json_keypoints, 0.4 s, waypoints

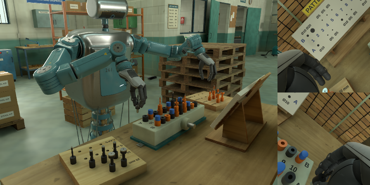R 530 -225 960, 0 0 -100, 98 -19 0, 11, tips 15 35 124, 24 60 125, 7 60 125. L 559 312 975, 0 0 -100, -99 10 0, 29, tips 15 -25 124, 24 -68 125, 7 -68 125. Base. Camera 1075 -812 1238, -65 71 -28, 74 67 -2
{"right": {"points": [529.9, -224.5, 1079.7, 514.8, -221.8, 959.7, 544.7, -227.6, 959.7], "thumb": [15.3, 34.9, 123.8], "index": [24.4, 60.4, 125.4], "middle": [6.6, 60.5, 124.5]}, "left": {"points": [559.3, 312.6, 1094.6, 535.3, 314.5, 974.6, 583.6, 309.5, 974.7], "thumb": [15.1, -24.8, 124.0], "index": [24.1, -68.4, 125.4], "middle": [6.6, -68.2, 124.9]}, "base": [0.0, 0.0, 0.000]}

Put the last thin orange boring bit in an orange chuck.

{"right": {"points": [533.9, -157.4, 1086.2, 523.8, -157.2, 966.2, 543.8, -158.7, 966.2], "thumb": [17.1, 50.4, 118.6], "index": [22.4, 51.5, 122.4], "middle": [5.9, 52.9, 121.5]}, "left": {"points": [545.1, 407.2, 1072.7, 521.0, 409.9, 952.6, 569.8, 404.9, 952.7], "thumb": [15.3, -24.8, 124.0], "index": [24.3, -69.0, 125.4], "middle": [6.7, -68.1, 124.9]}, "base": [-0.6, 0.3, 0.000]}
